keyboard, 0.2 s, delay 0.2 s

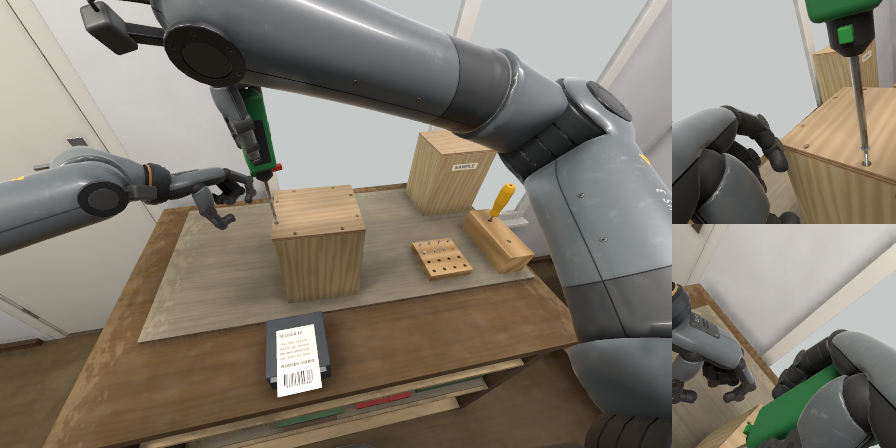R -129 163 347, 6 100 4, -42 -1 91, 35, tips 17 22 123, 26 73 125, 6 74 124, -15 73 121. L -192 321 384, 46 89 4, -41 25 -88, 20, tips 17 -21 108, 26 -72 109, 6 -44 75, -13 -40 67. Base. Head -8 43. Camera 574, 0 68 73, 100 0 0

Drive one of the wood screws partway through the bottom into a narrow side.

R> x15 L> x1
